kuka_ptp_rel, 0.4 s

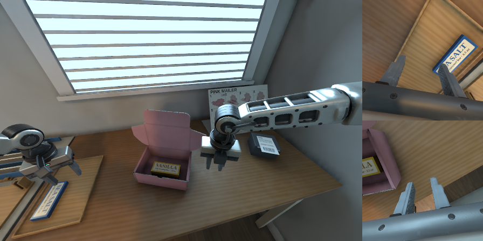R joints 104 31 -115 113 -86 69 -95, 385 -97 160, 1 0 -100, -11 -99 0, 30. L joints 92 89 -111 107 84 -72 -126, 340 449 109, 0 0 -100, -57 82 0, 62. Torso joints 441. Base. Camera 127 5 549, 80 5 -59, 6 -100 0

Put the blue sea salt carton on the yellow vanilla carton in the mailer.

R: PTP_REL {A1 0.21, A2 0.10, A3 0.15, A4 -0.01, A5 0.30, A6 0.19, A7 -0.18}
L: PTP_REL {A1 6.95, A2 8.78, A3 -5.74, A4 -7.57, A5 1.30, A6 -0.64, A7 -34.61}
SET_torso({t1 -2.2})
